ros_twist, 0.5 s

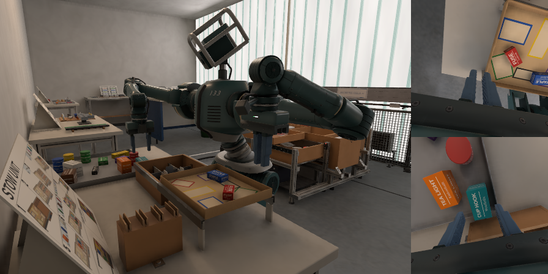R 331 -188 886, 0 0 -100, -99 16 0, 55. L 303 447 985, 0 0 -100, -10 -100 0, 12. Base. Camera 769 824 1169, -60 -77 -21, -79 62 -1

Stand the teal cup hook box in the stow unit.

right_twist: {linear: {x: -0.001, y: 0.001, z: -0.083}, angular: {x: 0.00, y: 0.00, z: 0.00}}
right_gripper: {position: 0.055}
left_twist: {linear: {x: 0.000, y: 0.000, z: 0.000}, angular: {x: 0.00, y: 0.00, z: 0.00}}
left_gripper: {position: 0.012}
cmd_vel: {linear: {x: 0.000, y: 0.000}, angular: {z: 0.000}}
